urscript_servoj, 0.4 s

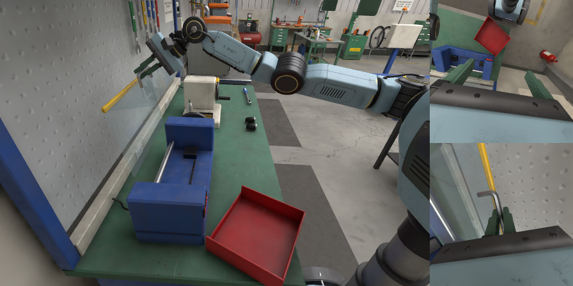R joints 91 16 -25 27 -139 61 -99, 781 -316 472, 81 15 -56, 57 0 82, 10. L joints 150 -6 -113 44 -28 115 -128, 356 -20 671, 0 0 -100, 0 100 0, 110. Torso joints 379. Camera 519 354 673, 3 -83 -55, -100 -6 2
servoj([1.5844, 0.2757, -0.4381, 0.4668, -2.4212, 1.0584, -1.7333]) # right
rq_move(232) # right
servoj([2.6253, -0.1087, -1.9736, 0.7671, -0.4802, 2.0112, -2.2327]) # left
rq_move(0) # left
set_torso([0.379])

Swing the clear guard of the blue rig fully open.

servoj([1.5898, 0.2635, -0.4378, 0.4447, -2.4162, 1.0449, -1.7444]) # right
rq_move(186) # right
servoj([2.6246, -0.1110, -1.9734, 0.7639, -0.4800, 2.0125, -2.2327]) # left
